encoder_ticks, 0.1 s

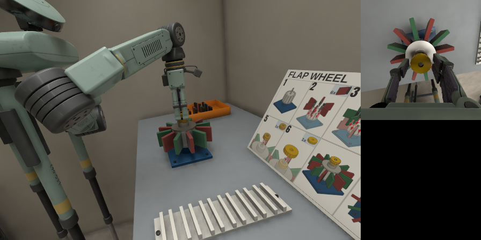R joints 82 108 -61 117 -60 105 58, 571 -113 171, 0 0 -100, -24 -97 0, 56. Torso joints 618. Base. Camera 464 -685 349, 16 93 -34, 97 -22 -14
2982,3281,1349,3382,1369,3242,2703,56,618,0,0,2048

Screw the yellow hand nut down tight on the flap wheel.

2976,3268,1354,3383,1362,3253,2369,56,619,0,0,2048
